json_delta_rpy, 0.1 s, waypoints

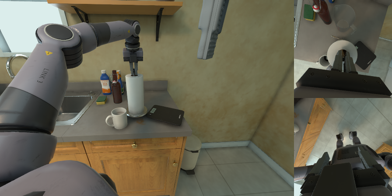R 277 49 1323, 0 0 -100, 0 -100 0, 94. L 537 519 1193, 21 22 -95, 75 -67 1, 11. Camera 129 62 1324, 68 60 -43, 66 -75 0

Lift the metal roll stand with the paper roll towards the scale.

{"right": {"position": {"x": -1.5, "y": -0.8, "z": 0.3}, "rotation": {"roll": 0.1, "pitch": -0.1, "yaw": 0.0}}, "left": {"position": {"x": -22.1, "y": -83.8, "z": 4.1}, "rotation": {"roll": -0.1, "pitch": 0.2, "yaw": 0.4}, "grip": 0.00}}
